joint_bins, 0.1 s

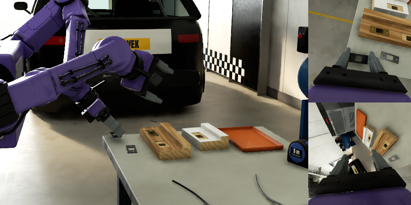R joints 132 84 65 132 83 44 94, 500 -182 1066, 66 59 -46, -39 -25 -89, 71. L joints 137 14 52 138 45 78 110, 409 65 882, 67 8 -74, 12 -99 0, 56. Torso joints 655. Camera 267 -1461 1316, 16 96 -22, 99 -16 1

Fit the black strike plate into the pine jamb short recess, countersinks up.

128 128 128 128 128 128 128 193 128 139 132 127 135 124 124 124 128
